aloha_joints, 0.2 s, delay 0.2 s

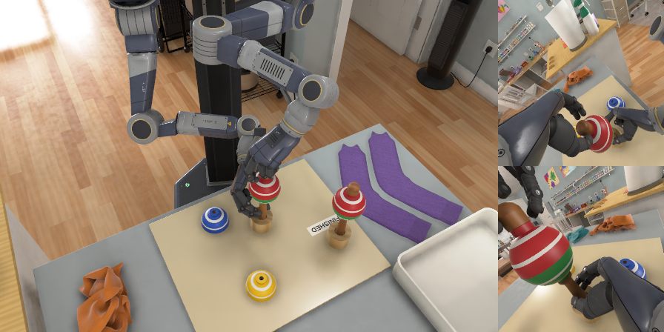R joints 0 32 -79 82 -37 -84 161, 519 70 81, 74 47 -47, 54 -84 0, 16, tips 15 30 124, 25 59 126, 6 62 125, -10 43 56, -22 42 51. L joints -47 97 89 86 -61 -101 -102, 522 75 246, -1 -1 -100, -39 92 -1, 37, tips 15 -21 124, 23 -72 125, 7 -73 126, -10 -40 63, -21 -39 57. Torso joints 591. Base. Camera 1140 -35 1016, -64 8 -77, 12 99 0
[-0.812, 1.701, 1.557, 1.501, -1.064, -1.767, -1.782, 0.38, 0.015, -0.021, 0.124, 0.023, -0.072, 0.125, 0.007, -0.073, 0.126, -0.010, -0.040, 0.063, -0.021, -0.039, 0.057, 0.003, 0.556, -1.381, 1.433, -0.644, -1.475, 2.812, 0.17, 0.015, 0.030, 0.124, 0.025, 0.059, 0.126, 0.006, 0.062, 0.125, -0.010, 0.043, 0.056, -0.022, 0.042, 0.051, 0.591, 0.000, 0.000, 0.000]

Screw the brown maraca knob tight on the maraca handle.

[-1.105, 1.665, 1.492, 1.758, -1.106, -1.325, -1.100, 0.39, 0.015, -0.021, 0.124, 0.023, -0.072, 0.125, 0.006, -0.073, 0.126, -0.010, -0.040, 0.066, -0.022, -0.039, 0.059, 0.001, 0.556, -1.380, 1.427, -0.645, -1.471, 2.816, 0.01, 0.020, 0.060, 0.112, 0.020, 0.040, 0.117, 0.006, 0.050, 0.120, -0.010, 0.043, 0.056, -0.021, 0.041, 0.051, 0.592, 0.000, 0.000, 0.000]
